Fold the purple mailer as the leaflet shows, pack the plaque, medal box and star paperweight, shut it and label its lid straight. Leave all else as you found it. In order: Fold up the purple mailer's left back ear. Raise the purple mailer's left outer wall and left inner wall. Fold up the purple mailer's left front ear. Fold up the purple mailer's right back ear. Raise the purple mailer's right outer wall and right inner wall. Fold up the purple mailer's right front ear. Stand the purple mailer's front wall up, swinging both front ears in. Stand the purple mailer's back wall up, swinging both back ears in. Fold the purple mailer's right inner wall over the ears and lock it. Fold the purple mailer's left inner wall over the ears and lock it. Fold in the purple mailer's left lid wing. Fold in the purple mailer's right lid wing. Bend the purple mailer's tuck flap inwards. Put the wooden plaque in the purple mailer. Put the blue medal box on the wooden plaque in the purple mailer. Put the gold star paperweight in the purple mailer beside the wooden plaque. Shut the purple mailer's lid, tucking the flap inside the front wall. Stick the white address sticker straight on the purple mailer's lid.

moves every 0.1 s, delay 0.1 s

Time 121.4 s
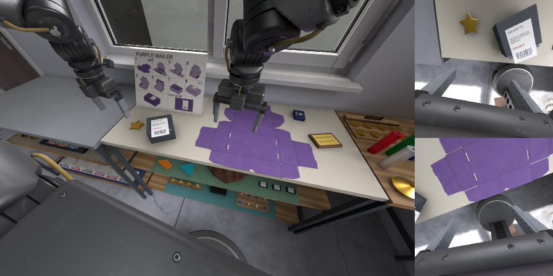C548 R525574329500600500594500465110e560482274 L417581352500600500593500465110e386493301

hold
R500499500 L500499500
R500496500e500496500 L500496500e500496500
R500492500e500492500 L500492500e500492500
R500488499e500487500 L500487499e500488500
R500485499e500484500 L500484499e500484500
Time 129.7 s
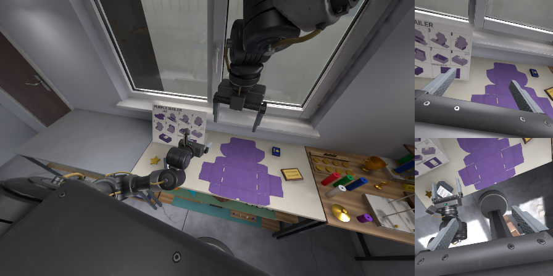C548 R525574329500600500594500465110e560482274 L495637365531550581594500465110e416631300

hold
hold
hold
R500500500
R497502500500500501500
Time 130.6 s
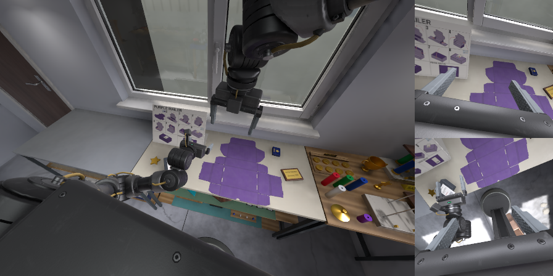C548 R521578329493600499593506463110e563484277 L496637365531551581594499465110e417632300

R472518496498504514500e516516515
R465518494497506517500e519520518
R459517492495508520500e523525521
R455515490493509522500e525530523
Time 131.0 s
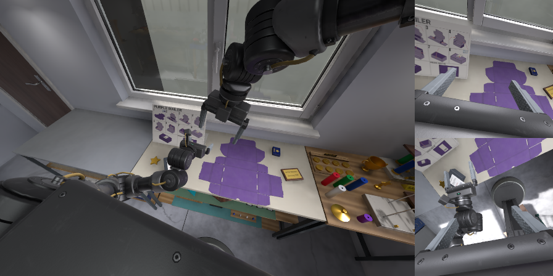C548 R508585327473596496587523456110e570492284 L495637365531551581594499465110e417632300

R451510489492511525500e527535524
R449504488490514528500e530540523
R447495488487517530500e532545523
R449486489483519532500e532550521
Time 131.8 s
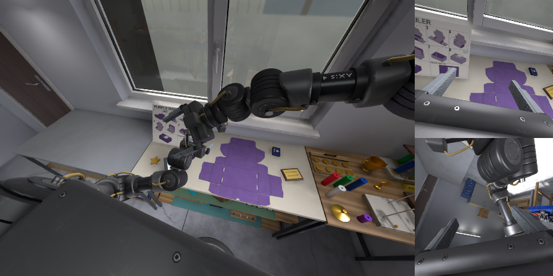C548 R473578320412548494529542414110e589522298 L495637365531551581594499465110e417632300

R496448519463525541500e532573502
R512449527461525542500e529575497
R529453536457525544500e528579490
R546461542456523545500e525579484
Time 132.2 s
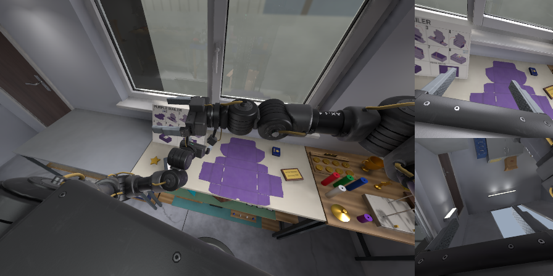C548 R474556330402492520481488403110e603556299 L496637365531551580594499465110e417632300

R562473547455522546500e522577478
R576487548454521547500e519575472
R588503547454520549500e517574466
R596519542456520550500e514570461
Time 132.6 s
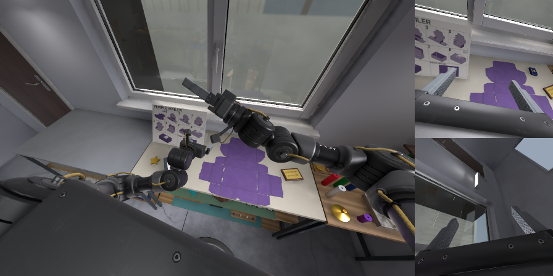C548 R497549346424465554482430431110e609577292 L495637365531551580594499465110e417632300

R600536535458519550500e511566457
R602549526461519550500e509561453
R602561515464520550500e507556450
R598569503467520549500
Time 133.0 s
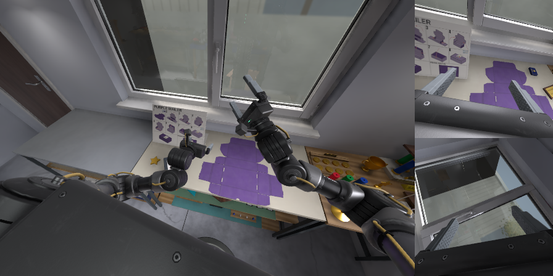C548 R539567359470472591535408483110e616607272 L495637365531551580594499465110e417632300

R590574493470520546500
R583578483473521545500
R574576474476521542500
R565574468479521538500
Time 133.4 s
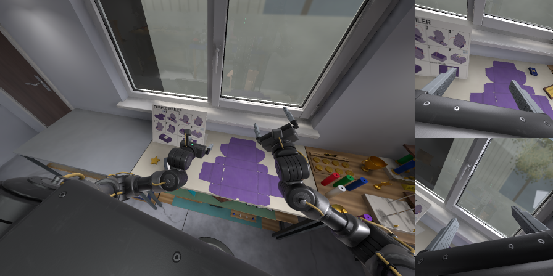C548 R568592356501497600575434498110e618619257 L495638365531551581594499465110e416632300

R557569464481520535500e500521457
R549564461483520532500e500517461
R541555461486519528500
R533549462488517524500
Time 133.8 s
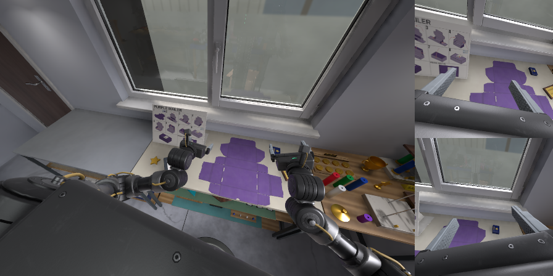C548 R591620340522530593596476484110e618628236 L495637365531551581594499465110e416632300

R526541466490515520500
R521534470492513517500
R516527475494511513500
R512519481495508509500
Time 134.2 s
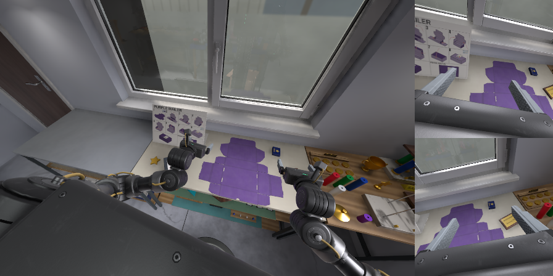C548 R600634328529546584595497469110e618631226 L495637365531551581594499465110e417632300

R507512488497505506500
R504506494
hold
hold
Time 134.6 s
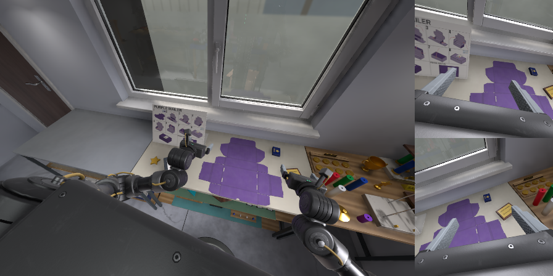C548 R602637325530550581594501465110e618632223 L495637365531551581594499465110e417632300

hold
B500500497
B500500488
R500500500 B500500475
R501500499 L501499499 B500500462
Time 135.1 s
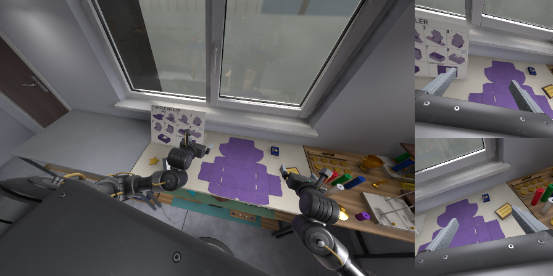C548 R602637325530550581594501465110e619632223 L496637365531551580594499465110e417632300

L502499499 B500500450
B500500440
R501500499 L502500500 B500500432
R501500499 B500500426
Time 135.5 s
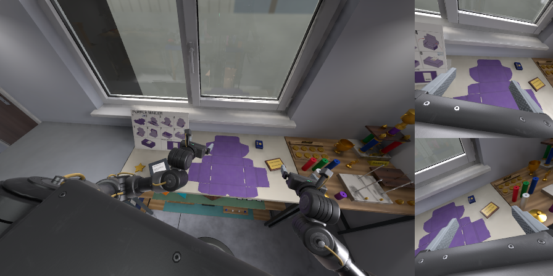C548 R602637324530550581594501465110e618632223 L496637365531551580594499465110e417632300

B500500422
R501500499500501500500 B500500419
B500500417
B500500421
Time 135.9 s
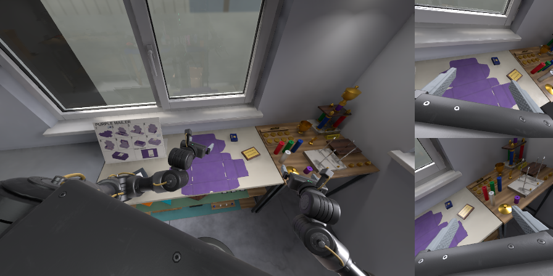C548 R602637324531550581593501464110e618632223 L496637365531551581594499465110e418632300

B500500424
R499500500 B500500430
B500500437
B500500447
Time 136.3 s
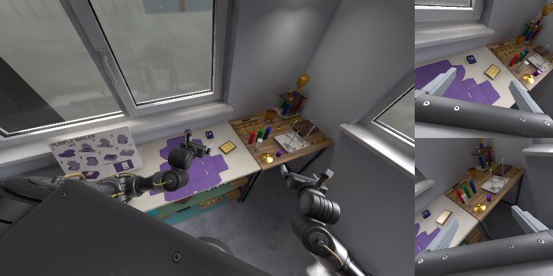C548 R602637324531550581593501464110e617632223 L496637365531551581594499465110e418632300

L499500500 B500500458
R499499501 B500500469
R498499501 L498500500 B500500482
R498500501500499500500 B503500494
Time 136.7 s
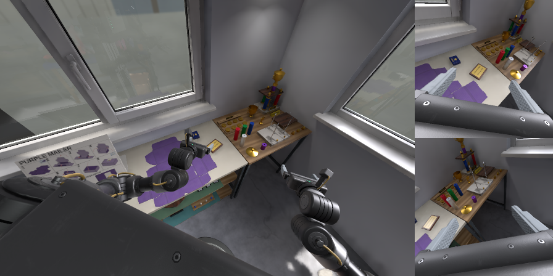C548 R602637324531550581593501464110e617632224 L496637365531551581594500465110e417632299

R498500501 L498500500 B513500500
B529500501
B544500501
B552500501
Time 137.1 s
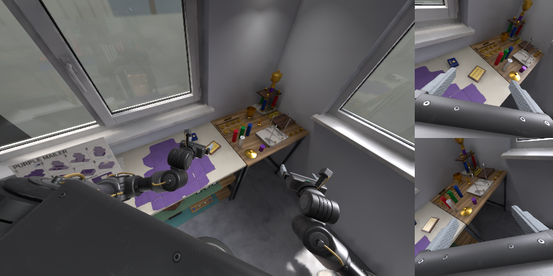C548 R602636325530549582594501465110e618632223 L496637366531550581594499465110e417632300

B553500501
B544500501
B530500500
B513500501
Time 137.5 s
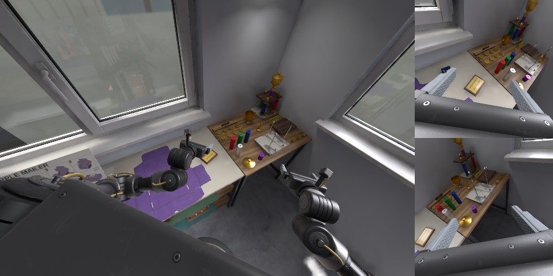C549 R601638324530551581594501465110e617631221 L495638364531551580594499465110e416632298

B502500506
B498500517
B499500530
R500501504 L499501502 B500500542
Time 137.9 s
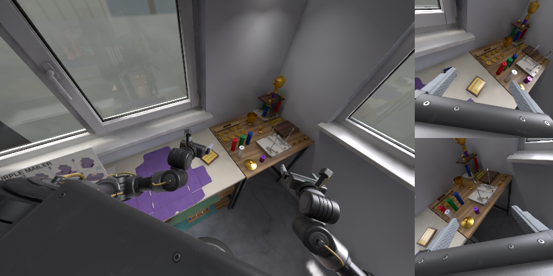C548 R602637325530550581594501465110e618632224 L496637365531550581594500465110e417632301

L498501503 B501500551
R499500502 B500500560
R498499499 L498499499 B500500569
B500500575
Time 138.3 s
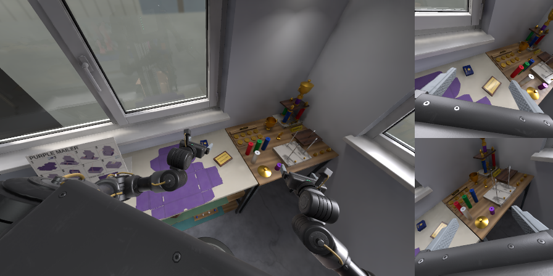C549 R601637325530550581594501465110e618632220 L495637365531551580594499465110e418632301

B500500580
B500500581
B500500583
R499500500 B500500582
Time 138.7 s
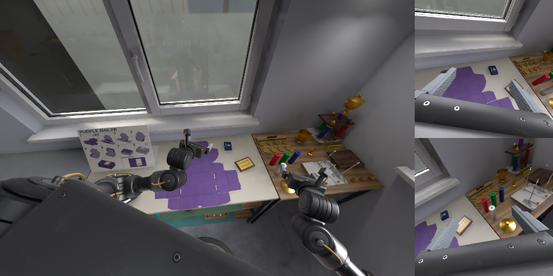C548 R601637325530550581594501465110e618632220 L495637365531551580594499465110e418632302

L499500499 B500500580
B500500575
B500500570
R501500500 B500500562
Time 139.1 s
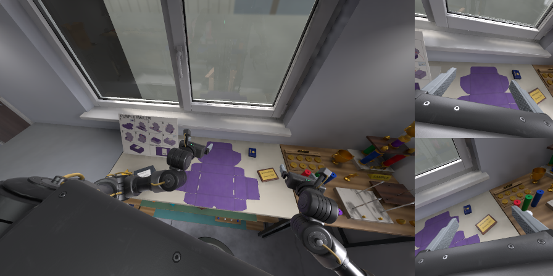C548 R601637325530550581594501465110e618632224 L495637365531551580594499465110e416632300

B500500554
R501500499 L501499500 B500500542
B500500532
R501500498 L502499500 B500500521
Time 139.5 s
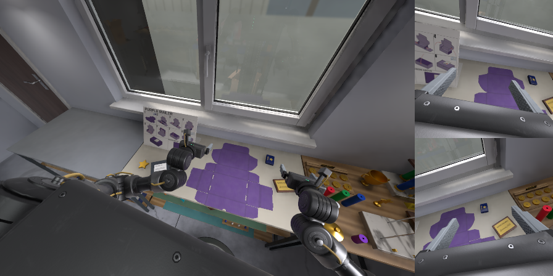C548 R602637325530550581594501465110e618632223 L495637365531551580593499465110e416632300

L502500500
R502500499 L502500500
hold
hold
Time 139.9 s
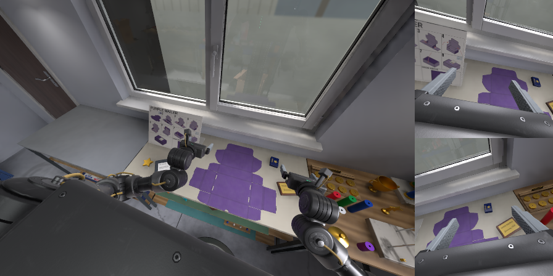C548 R602637325530550581594501465110e618632223 L495637365531551581594499465110e417632300

hold
hold
R492514501495499501460 L499514498496499502460
R484530501491498503460 L499529495491499503460
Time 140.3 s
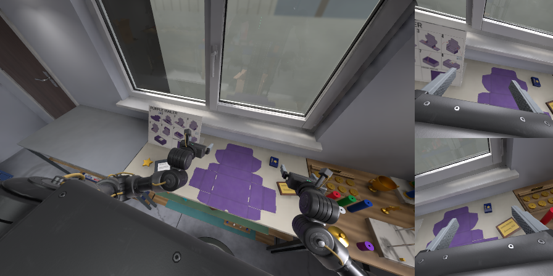C548 R601638325530552580594501465110e618632223 L495638365530552580594500465110e417632300

R475545502486496504460 L499544493487499505460
R471551503484495505460e485510492 L497551493485499506460
R467556502482495505467 L496558490482498506460
R466560500481495506500 L495562488481498506460
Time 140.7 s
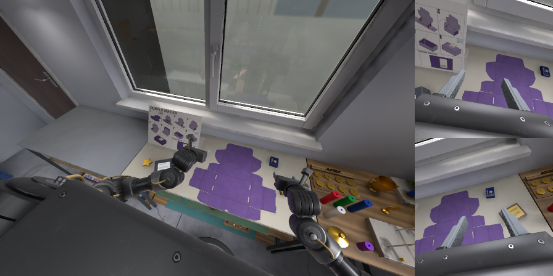C548 R591657326523568570595499470057e612635221 L495657362524568569594500467061e415635291

R465561499481495506500 L495563487480498507460
R467560499481495506500 L495561487481498507460
R471551500483495505500 L496552490484499506467
R476542501486496504500 L497541493487499505500
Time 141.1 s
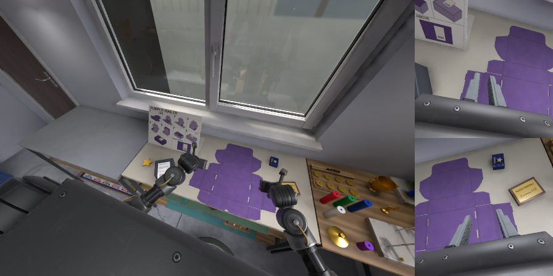C548 R579680326513584552597500476050e588644223 L493680358517585551595500470004e431645275

R485525501492497503500 L498525496492499503500
R493511500 L500510497
R499501499
hold
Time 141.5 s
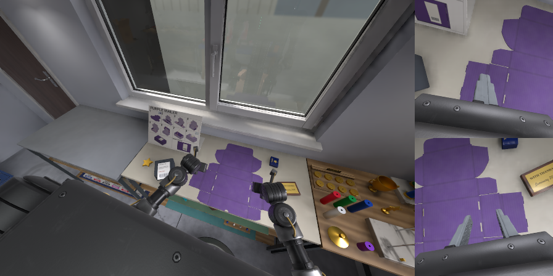C548 R575686326509588546598500479050e581645224 L493686357514588545596500471000e435645273

hold
L500500501
hold
R500499501 L500500501
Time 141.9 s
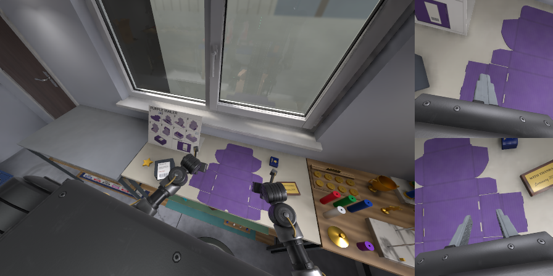C548 R575686326510588546598500479050e581645224 L493686357514588545596500471000e435645273

hold
hold
hold
R491510507497497500525 L504511509
R481521515494493500500 L508522520501500501500
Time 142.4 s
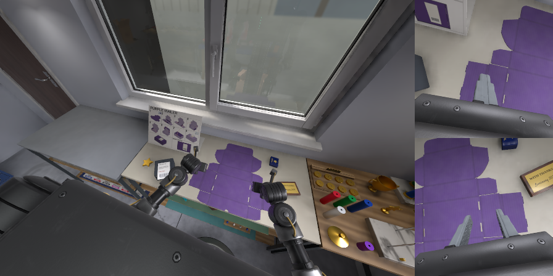C548 R575686326510588546598500479050e581645224 L493686357514588545596500470000e435645273

R469532524491489501500 L513535531502500501500
R466538528490487501500 L515541537502500501500
R466542527490487501500 L516544537502501501500
R472541520492490501500 L514541532502501501500
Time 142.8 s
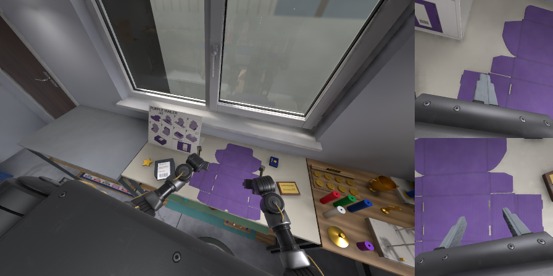C548 R563699335503593536600499493075e572642240 L498700369513588547596502470000e443643285

R483536511495494501500 L509534521502500501500
R493528504 L505526510
R499519500 L502518502
R500513499 L501512500
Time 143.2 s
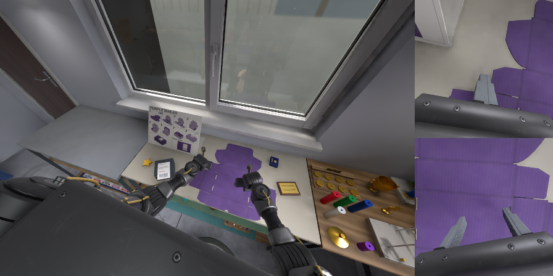C548 R557712340500595531600500501075e569639249 L501713377512587548595504470000e450641291

R501509498
R501508498
R501509498
R501512497
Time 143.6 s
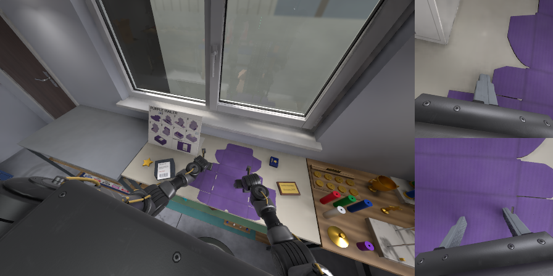C548 R557714340500595531600500501075e569639250 L501715377512587548595504470000e451641292

hold
hold
hold
hold
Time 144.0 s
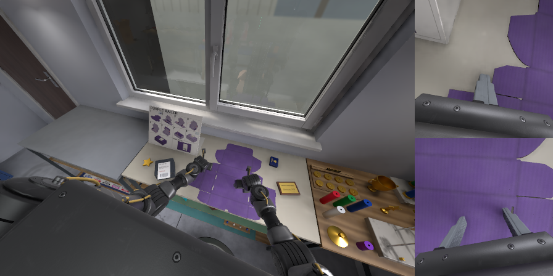C548 R558715340500595532600500501075e569639250 L501715377512587549595504470000e451641292

L504501500
L506502500
L508502499
L507502500
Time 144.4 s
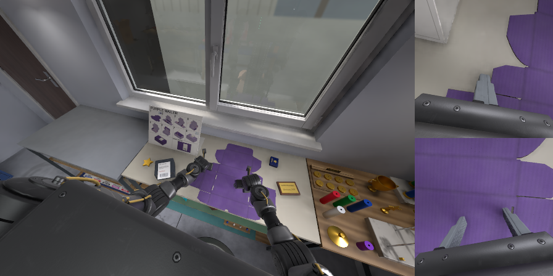C548 R558715340500595532600500501075e569639250 L502715377512587549595504470000e452641293

L506502500
L504501501
L503498501
L502495501
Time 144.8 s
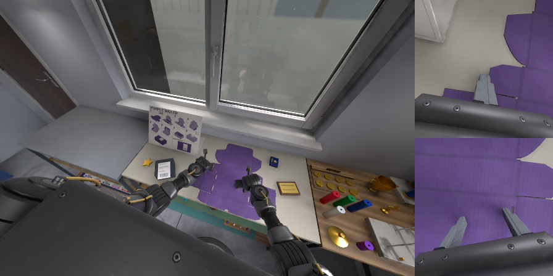C548 R558715340500595532600500501075e570639250 L504715376512587549595504470000e453641293

L503491501
L503488501
L506483500
L510479499
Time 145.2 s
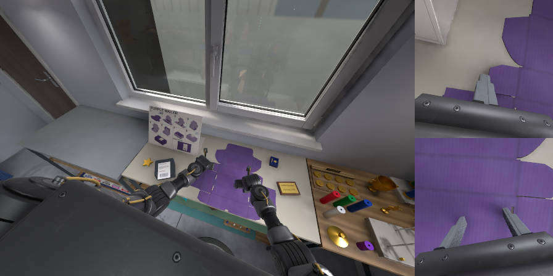C548 R558714340500595532600500501075e570639250 L504711376512587548595504470000e451641292

L516477497500501500500
L523477495500503499500
L531482493500507499500
L538489491500511499500
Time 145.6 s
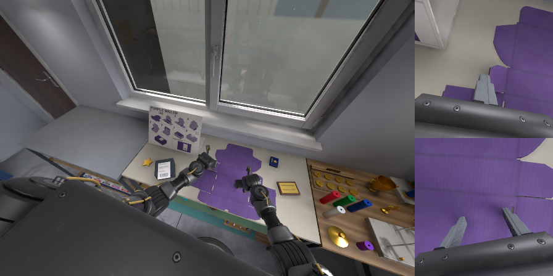C548 R558715340500595532600500501075e570639250 L510701375513587548595504468000e452641291

L542499490500514500500
L540507491500514500500
L534516492500512500500
L528523493500510500500
